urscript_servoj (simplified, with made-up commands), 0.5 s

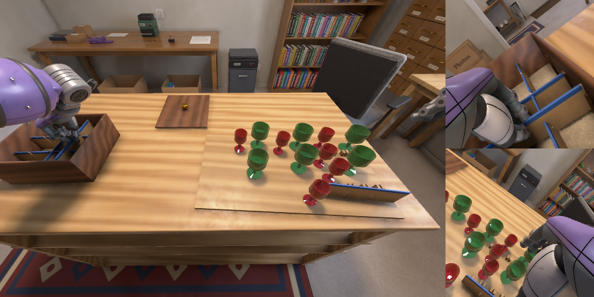R joints 90 112 -32 137 -81 71 -145, 345 -340 290, 0 0 -100, 100 0 0, 96, tips 15 -12 123, 21 106 124, 4 106 125, -13 107 122. L joints 127 54 -117 74 63 -89 116, 556 490 83, -2 7 -100, 3 -100 -7, 0, tips 15 -40 124, 24 -54 125, 6 -54 126, -10 -37 62. Torso joints 399. Base. Head 0 48. Camera 176 0 457, 67 0 -74, 0 -100 0
right: servoj([1.5657, 1.9576, -0.5665, 2.3891, -1.4061, 1.2363, -2.5359])
right: rq_move(0)
right: set_thumb([0.015, -0.012, 0.123])
right: set_index([0.021, 0.106, 0.124])
right: set_middle([0.004, 0.106, 0.125])
right: set_ring([-0.013, 0.107, 0.122])
left: servoj([2.2127, 0.9343, -2.0439, 1.2943, 1.0943, -1.5571, 2.0208])
left: rq_move(255)
left: set_thumb([0.015, -0.040, 0.124])
left: set_index([0.024, -0.054, 0.125])
left: set_middle([0.006, -0.054, 0.126])
left: set_ring([-0.010, -0.037, 0.062])
set_torso([0.399])
set_base([0.000, 0.000, 0.0000])
set_head([0.0004, 0.8367])

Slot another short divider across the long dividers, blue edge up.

left: servoj([2.1897, 0.9166, -2.0797, 1.2764, 1.1047, -1.5127, 2.0480])
left: set_thumb([0.016, -0.049, 0.122])
left: set_index([0.023, -0.049, 0.125])
left: set_middle([0.005, -0.049, 0.124])
left: set_ring([-0.010, -0.038, 0.062])
set_base([0.000, 0.000, 0.0001])
